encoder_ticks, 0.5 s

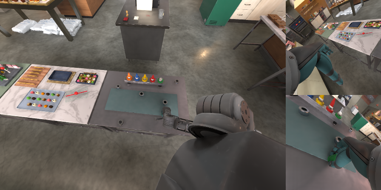R joints -55 12 -3 130 -34 -74 95, 164 -353 17, 0 0 -100, 28 -96 0, 21, tips 15 29 125, 24 63 126, 6 65 125, -10 40 66. L joints 50 50 -26 114 51 -98 35, 553 292 437, 0 0 -100, -100 0 0, 96, tips 15 12 123, 21 -106 124, 4 -106 125, -13 -107 122. Torso joints 497. Base. Head -60 62. Camera 193 -56 819, 24 -41 -88, -86 -50 0
1423,2183,2011,3521,1656,1207,3134,21,15,29,125,24,63,126,6,65,125,-10,40,66,2615,2616,1755,3342,2627,932,2444,96,15,12,123,21,-106,124,4,-106,125,-13,-107,122,497,0,0,2048,1368,2752

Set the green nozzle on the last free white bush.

1423,2183,2011,3521,1656,1207,3134,4,16,38,122,23,56,124,6,61,124,-10,40,65,2615,2616,1755,3343,2627,932,2444,96,15,12,123,21,-106,124,4,-106,125,-12,-107,122,497,0,0,2048,1369,2752
